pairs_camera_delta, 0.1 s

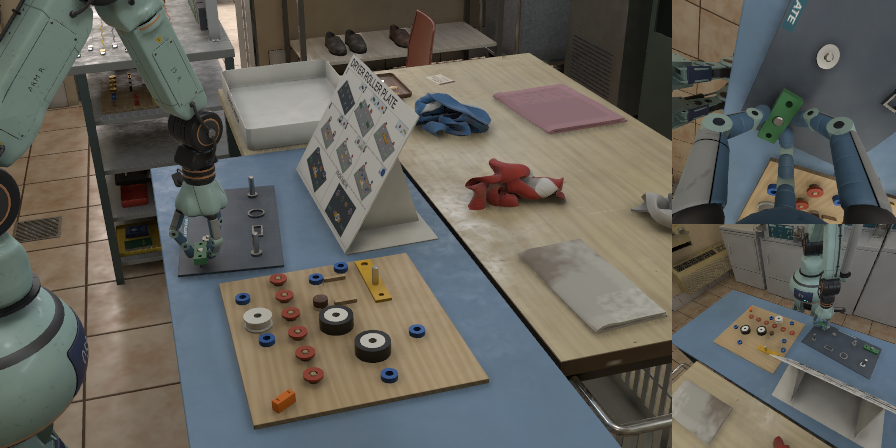R -250 49 1622, -1 88 47, 99 -5 11, 21, tips 0 -26 147, 12 10 144, -10 10 144. Base. Camera 1685, -4 -88 -47

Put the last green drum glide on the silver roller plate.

position x=+0 y=+4 z=+2 grip=-15 thumb thumb_x=+0 thumb_y=+10 thumb_z=-4 index index_x=-3 index_y=-6 index_z=-3 middle middle_x=+4 middle_y=-5 middle_z=-2 | base forward=+0 left=+0 turn_left=+0.0
